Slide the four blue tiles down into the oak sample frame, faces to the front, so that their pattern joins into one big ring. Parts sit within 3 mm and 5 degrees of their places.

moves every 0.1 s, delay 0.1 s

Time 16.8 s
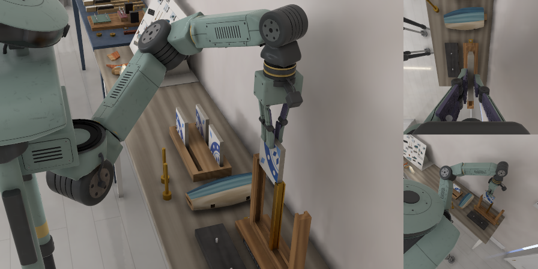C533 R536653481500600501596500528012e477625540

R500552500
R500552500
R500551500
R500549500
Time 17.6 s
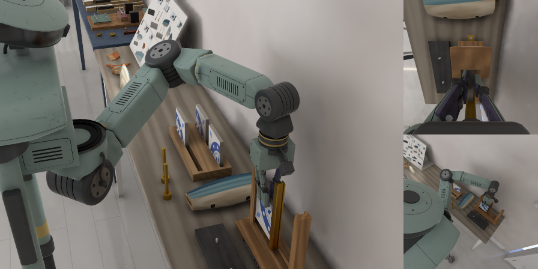C533 R536691481499600501596500528012e479642549

R499505500
hold
hold
hold
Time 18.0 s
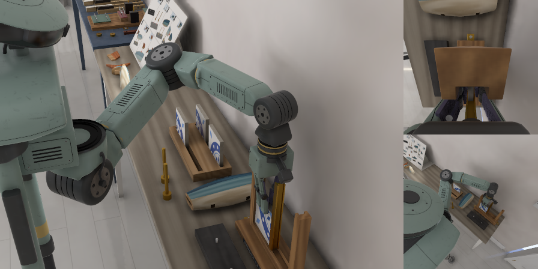C533 R536696481500600501596500528012e479643550

R500501500500500501516
hold
hold
hold
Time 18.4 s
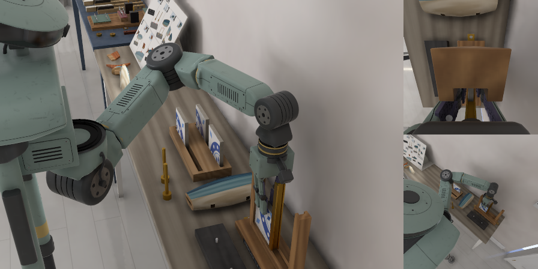C533 R536697481499600501596501528021e479643550

hold
hold
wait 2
R500491500
R497480500
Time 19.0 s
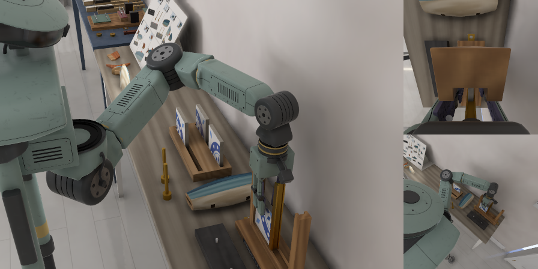C533 R536696481499600501596501528028e479643550

R482470498499500499500
R465466498499500498500
R452473505499500496500
R448483515498500493500
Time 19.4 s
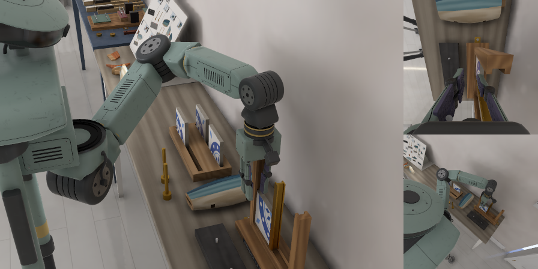C533 R526684481502600500596498528028e473638551

R454493534498500490500
R465498550500500489500
R473501559504500491500
R477502562508499493500e431517510
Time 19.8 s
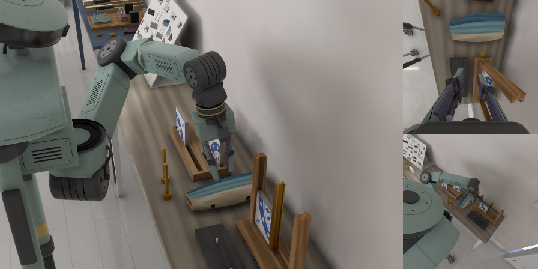C533 R510681494516599498595485528028e447644564

R480503565511499495500e430505500
R481503566512499498500e433495491
R483503565510499501500e445500490
R484503565508499502500e453501488
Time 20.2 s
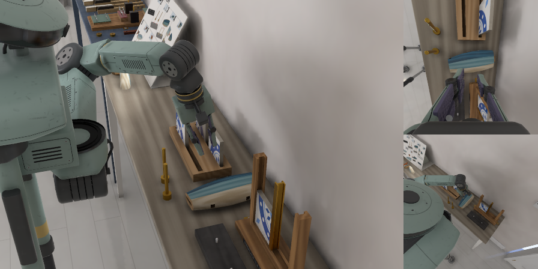C533 R500682525524596513593474526028e417649565

R484504565503499503500e459503488
R484504566498499504500e469510492
R484505564490501504500e475510493
R486505558484502502500e484511496
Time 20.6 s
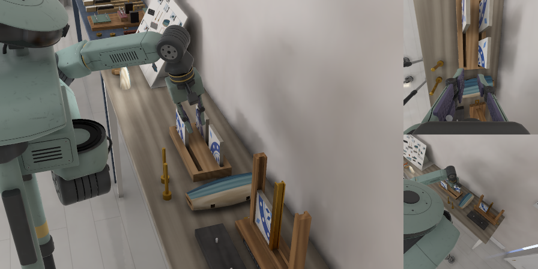C533 R495683549520597515594477527028e400652561

R487504551479501501500e494507499
R489505547475502501500e503503502
R491505541474502500500e511500505
R491506538473502499500e517499507
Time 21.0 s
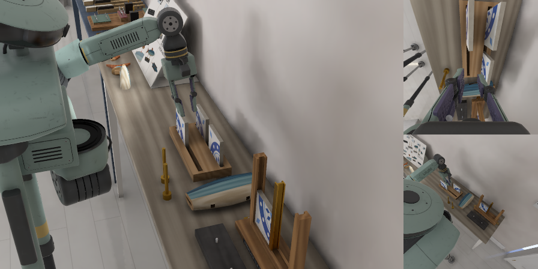C533 R489685572517597484595488529028e396655561

R490507540473502498500e524496508
R490508542476502498500e532495509
R490511543482501498500e537499511
R491516541489500499500e536505510
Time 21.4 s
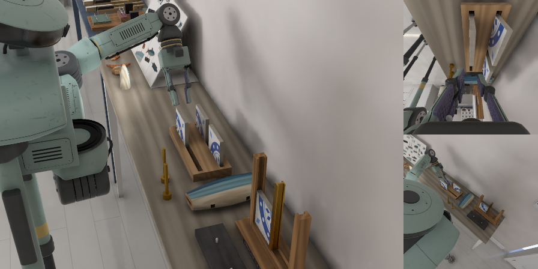C533 R485688592518581444596499528028e407654564

R494517528495500500500e525505506
R497514514e512501502
R499508505
hold
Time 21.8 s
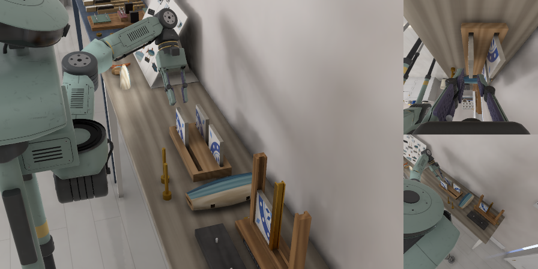C533 R483694602518576437596500528028e418656567

hold
hold
R500508500
R500517500501500500494
R500524500
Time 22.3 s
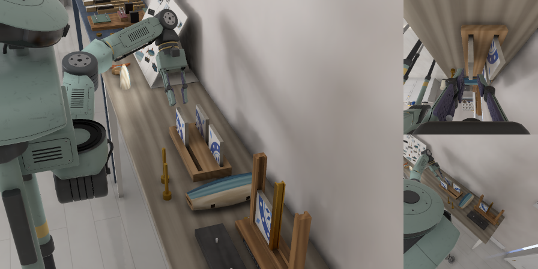C533 R483695602518577438596500528028e418656567

R500525500
R500520500
R500513500
hold
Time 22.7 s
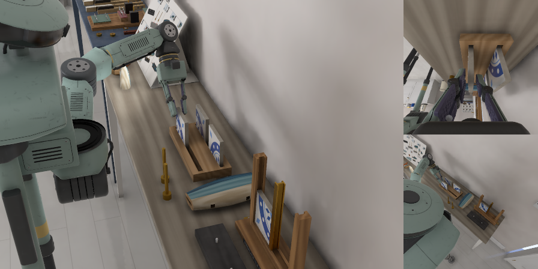C533 R483705602518577438596500528022e416661568

hold
R500500500500500500478
hold
hold
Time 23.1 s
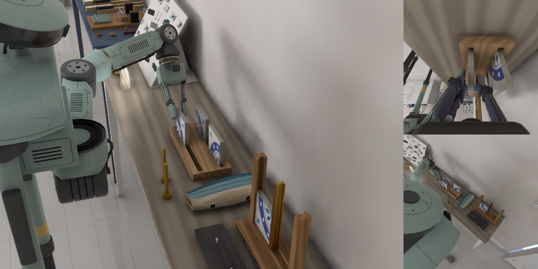C533 R483707602518577439596500528022e416662568

hold
hold
hold
hold
